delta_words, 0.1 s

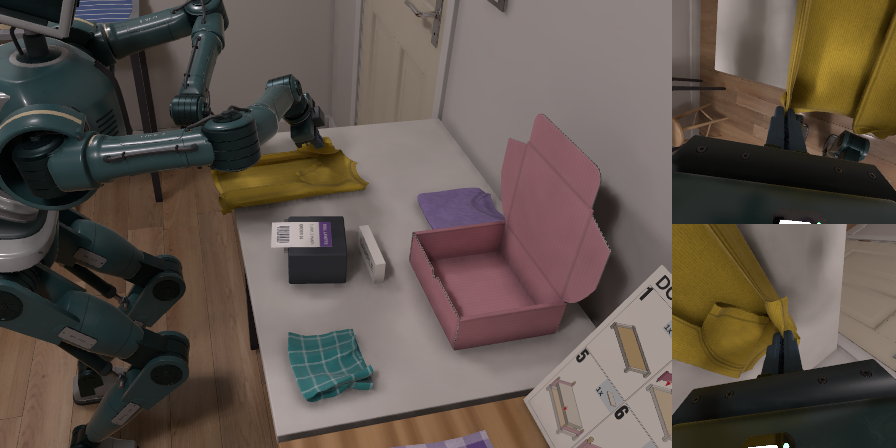R -19 758 1292, 34 83 45, -7 -45 89, 3. L -257 788 1235, 9 88 46, 21 44 -88, 3. Base. Camera 830, 2 61 79, 100 -3 0

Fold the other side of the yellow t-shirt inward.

R right 2 down 8 near 11 tipaway 3 cw 4 tipleft 1 close 3 L right 1 down 3 near 7 tipaway 5 tipleft 1 close 1 B500500500
